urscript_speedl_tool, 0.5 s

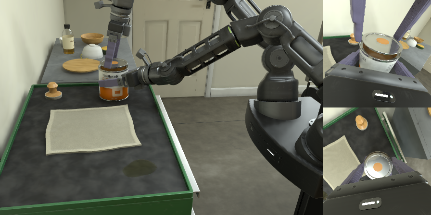R -163 386 1135, -21 98 1, 5 0 100, 102. L -157 461 1136, -79 33 51, 54 0 84, 106. Camera 1489, 2 45 89, 100 -5 0

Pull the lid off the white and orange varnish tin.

speedl(in_tool([-0.001, 0.001, -0.046, 0.00, 0.00, 0.00]), a=5) # right
rq_move(41) # right
speedl(in_tool([0.014, -0.002, -0.004, 0.00, 0.00, 0.00]), a=5) # left
rq_move(33) # left
